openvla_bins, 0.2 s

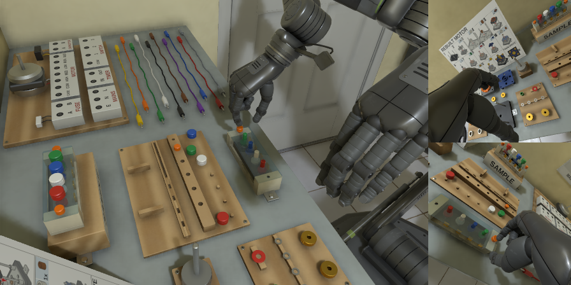R 72 -50 729, -3 74 67, -94 21 -28, 13, tips 15 27 124, 15 67 126, 6 43 74, -10 40 66, -21 39 60. L 174 21 392, -2 74 67, 86 -33 39, 96, tips 15 12 123, 21 -106 124, 4 -106 125, -13 -107 122, -28 -104 102. Camera 517, 2 -74 -67

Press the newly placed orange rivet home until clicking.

128 131 132 128 128 128 33 128 128 128 128 128 128 128 128 128 128 128 128 128 128 128 128 128 128 128 128 128 255 128 128 128 128 128 128 128 128 128 128 128 128 128 128 128
